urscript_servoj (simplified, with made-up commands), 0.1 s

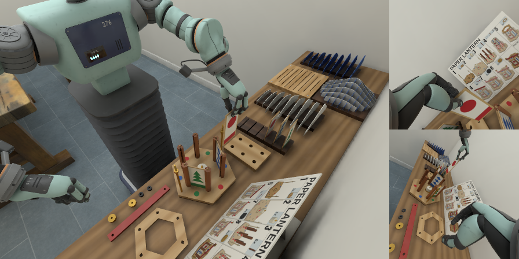R joints 68 92 -72 107 127 -51 -15, 460 -318 291, 0 0 -100, 64 77 0, 16, tips 13 20 104, 13 60 105, 5 36 62. L joints 62 28 -33 96 71 -124 93, 564 98 328, 4 2 -100, -100 -4 -5, 0, tips 13 -34 105, 18 -44 106, 4 -46 106. Torso joints 329. Base. Camera 785 -234 689, -51 44 -74, 70 71 -7
right: servoj([1.1821, 1.5986, -1.2507, 1.8643, 2.2248, -0.8818, -0.2674])
right: rq_move(205)
right: set_thumb([0.013, 0.020, 0.104])
right: set_index([0.013, 0.060, 0.105])
right: set_middle([0.005, 0.036, 0.062])
left: servoj([1.0801, 0.4869, -0.5761, 1.6798, 1.2462, -2.1600, 1.6260])
left: rq_move(255)
left: set_thumb([0.013, -0.034, 0.105])
left: set_index([0.018, -0.044, 0.106])
left: set_middle([0.004, -0.046, 0.106])
set_torso([0.329])
set_base([0.000, 0.000, 0.0000])

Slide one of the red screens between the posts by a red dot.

right: servoj([1.1818, 1.5990, -1.2505, 1.8649, 2.2253, -0.8810, -0.2679])
right: set_thumb([0.013, 0.019, 0.105])
right: set_index([0.013, 0.060, 0.106])
left: servoj([1.1621, 0.3932, -0.6159, 1.6049, 1.2226, -2.1853, 1.6839])
left: set_thumb([0.014, -0.043, 0.102])
left: set_index([0.017, -0.039, 0.103])
left: set_middle([0.004, -0.042, 0.104])
set_base([0.000, 0.000, -0.0001])
